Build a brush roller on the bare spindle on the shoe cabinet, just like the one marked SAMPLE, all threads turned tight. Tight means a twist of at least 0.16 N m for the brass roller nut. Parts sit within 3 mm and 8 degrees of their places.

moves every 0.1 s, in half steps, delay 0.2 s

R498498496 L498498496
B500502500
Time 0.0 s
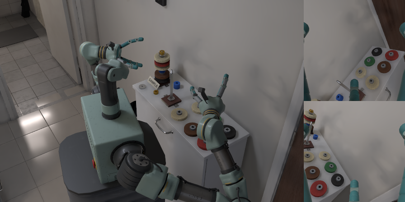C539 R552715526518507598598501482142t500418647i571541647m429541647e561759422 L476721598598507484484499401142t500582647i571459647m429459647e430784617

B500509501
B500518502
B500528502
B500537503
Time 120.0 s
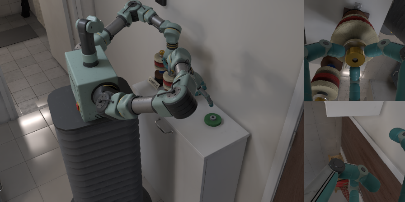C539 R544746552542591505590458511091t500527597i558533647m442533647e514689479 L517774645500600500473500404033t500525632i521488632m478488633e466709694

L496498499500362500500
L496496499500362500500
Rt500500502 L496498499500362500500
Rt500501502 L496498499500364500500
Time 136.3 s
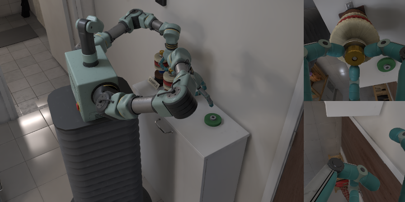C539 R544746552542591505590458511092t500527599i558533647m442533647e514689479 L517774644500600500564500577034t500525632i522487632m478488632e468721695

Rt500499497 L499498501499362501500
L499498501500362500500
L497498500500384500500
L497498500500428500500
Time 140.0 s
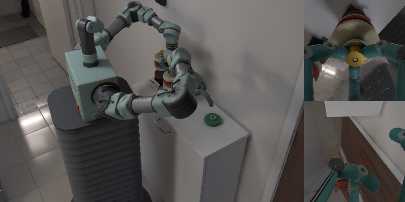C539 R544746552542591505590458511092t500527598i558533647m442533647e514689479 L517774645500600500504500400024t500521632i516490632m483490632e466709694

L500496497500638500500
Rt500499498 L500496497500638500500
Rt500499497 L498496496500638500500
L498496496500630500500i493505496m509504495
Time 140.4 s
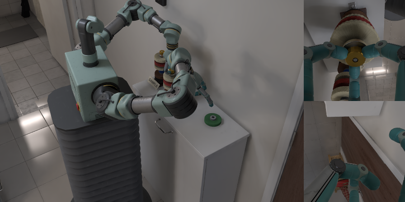C539 R544746552542591505590458511092t500528600i558533647m442533647e514689479 L517774645500600500440500420024t500521632i516490632m483490632e466706693

L497496497500592500500
L497496497500550500500
hold
Rt500500501
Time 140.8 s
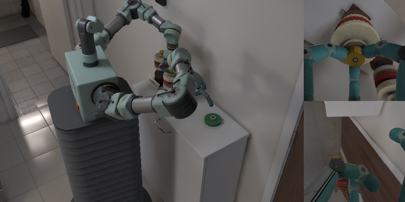C539 R544746552542591505590458511091t500527597i558533647m442533647e514689479 L517774645500600500400500490024t500522632i516490632m483490632e466704692

hold
hold
Rt500500502 L499496499500496500500t500496498i497503498m505502498
L499496499500490500500t500501500i499500500m501500500
Rt500501502 L499496499500480500500t500502500i501499500m499499500
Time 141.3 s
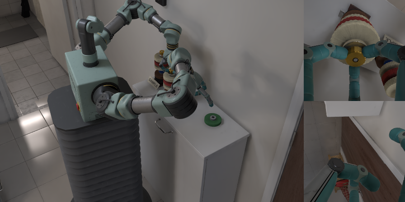C539 R544746552542591505590458511092t500527598i558533647m442533647e514689479 L517774644500600500400500498024t500522632i516490632m483490632e466703692

L497498500500466500500t500503500i502499500m498499500
Rt500500498 L497498500500434500500t500503499i503498499m497498499
Rt500499497 L496498502500400500500
L496498502500376500500
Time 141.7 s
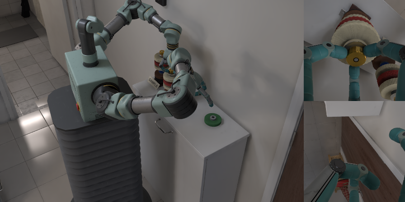C539 R544746552542591505590458511092t500528601i558533647m442533647e514689479 L517774644500600500401500489028t500524633i517489632m481489633e466704692

L494498503500366500500i502499500m498499500
L496498502500364500500t500499501i502499501
L496498502500362500500i502500501
L494498500500362500500
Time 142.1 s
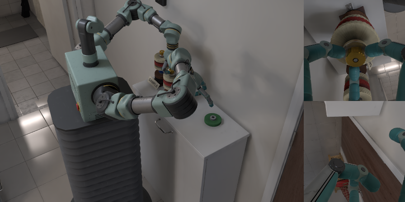C539 R544746552542591505590458511091t500527598i558533647m442533647e514689479 L517774645500600500433500426033t500526632i520487632m479488632e466705692

Rt500500501 L494498500500362500500e507528504
L494498500500362500500i501500500
Rt500501502 L496498499500362500500
L496498499500362500500
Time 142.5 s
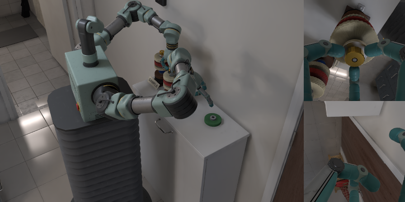C539 R544746552542591505590458511091t500527598i558533647m442533647e514689479 L517774645500600500505500400034t500525633i521487633m478487632e466708694

Rt500501502 L496498499500362500500
Rt500500501 L496498499500362500500
Rt500499498 L496498499500362500500
Rt500499497 L496498499500362500500
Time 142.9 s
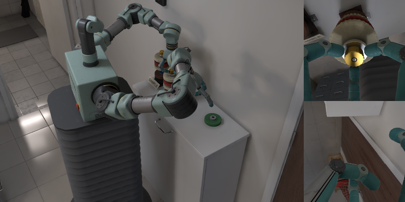C539 R544746552542591505590458511092t500528600i558533647m442533647e514689479 L517774644500600500575500434034t500525633i522487633m478487632e467713695

L496498499500362500500
L499498499500362500500
L499498499500362500500
L499498499500362500500
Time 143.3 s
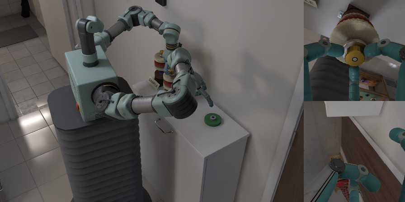C539 R544746552542591505590458511091t500527598i558533647m442533647e514689479 L516774644500600500600500507035t500525633i522487633m478487632e467716695

Rt500500501 L499498499500362500500
L499498499499362501500
Rt500500501 L499498499499362501500
Rt500500501 L499498499500360500500
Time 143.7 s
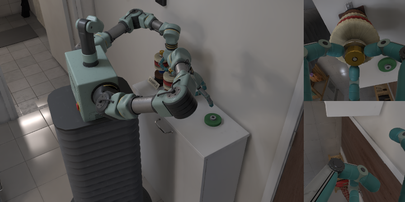C539 R544746552542591505590458511091t500527598i558533647m442533647e514689479 L517774644500600500565500576035t500525633i522487633m478487632e468721695

Rt500501502 L499498499500362500500
L499498499500362500500e512542492
L499498501500370500500
Rt500499498 L499498501500406500500
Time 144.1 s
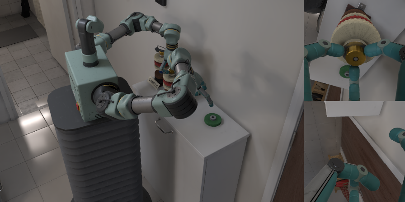C539 R544746552542591505590458511092t500528600i558533647m442533647e514689479 L517774644500600500492500600035t500525633i522487633m478487632e469725695

Rt500499497 L497498500500448500500
hold
hold
L497498500
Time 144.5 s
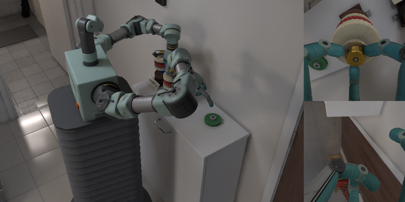C539 R544746552542591505590458511092t500527599i558533647m442533647e515688479 L517774644500600500445500583035t500525633i522487633m478487632e470731694

hold
Rt500500501
hold
L496498502
Rt500500502
Rt500501502
Rt500501502
hold
Rt500499498
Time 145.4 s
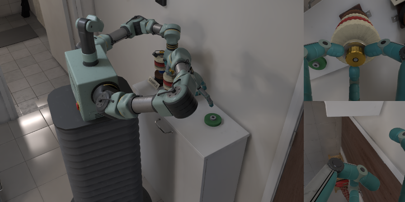C539 R544746552542591505590458511092t500527600i558533647m442533647e515688479 L517774644500600500443500582035t500525633i522487633m478487632e470731694

Rt500499497
Lt500495500i496503500m504502500
L497498500500502500500
L497498500500506500500t500495500i496503500m504502500
L497498500500512500500t500501499i496502500m504502500
Rt500500501 L499498499500522500500i495502500m501501500
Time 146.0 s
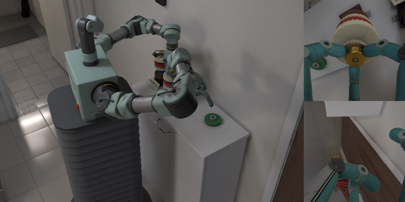C539 R544746552542591505590458511091t500527598i558533647m442533647e515688479 L517774644500600500444500583029t500523633i520489633m480488632e470731694

L499498499500532500500t500499498i497501498m502502498
Rt500500501 L499498499500556500500t500494497i493504495m507504495
Rt500500501 L497498500500586500500t500492496i491505493m509505494
Rt500501502 L496496502500612500500i492505495m509504495
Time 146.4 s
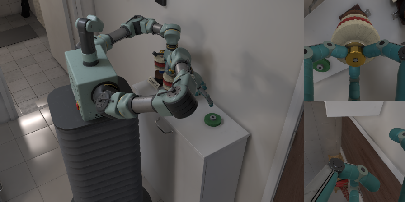C539 R544746552542591505590458511091t500527598i558533647m442533647e515688479 L517775644500600500453500588026t500523632i517490633m482490633e470730694

L496496502499626499500t500492496i491506494m509504495
L497496500499630499500t500493497i492506495
Rt500499498 L497496500499632499500t500492497i490506494m510505495
Rt500499497 L497496500500632500500t500491496i489507493m511506494
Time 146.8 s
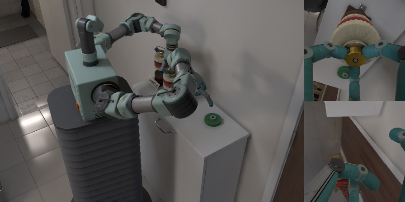C539 R544746552542591505590458511092t500528600i558533647m442533647e515688479 L517775644500600500506500600024t500522632i516490632m483490631e469726695

L497496500500632500500t500490495i487508492m512507493
L497496500500632500500i487508491m512507492
L497496500500632500500
L496496502500632497500
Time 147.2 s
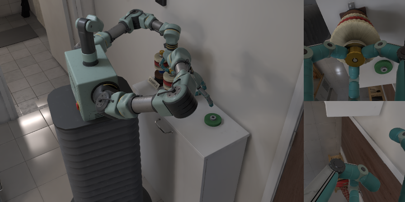C539 R544746552542591505590458511091t500527598i558533647m442533647e515688479 L516775644500600500573500568024t500521632i516490632m484490632e468721695

Rt500500501 L497496500499632499500
L497496500499632499500
Rt500500501 L497496500500632500500
Rt500500501 L497496500501632499500
